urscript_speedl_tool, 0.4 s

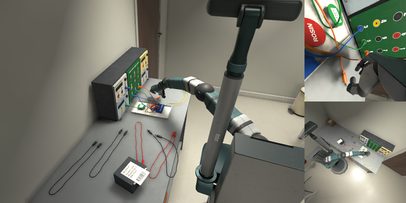R 42 816 1245, 23 85 48, -91 0 42, 12, tips 18 28 107, 18 66 108, 7 43 74. Base. Camera 857, 0 58 81, 100 0 0

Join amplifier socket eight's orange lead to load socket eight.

speedl(in_tool([0.028, -0.004, 0.060, 0.00, 0.01, 0.03]), a=5)
rq_move(223)
set_thumb([0.000, 0.000, 0.000])
set_index([0.000, 0.000, 0.000])
set_middle([0.000, 0.000, 0.000])
set_base([0.000, 0.000, 0.000])
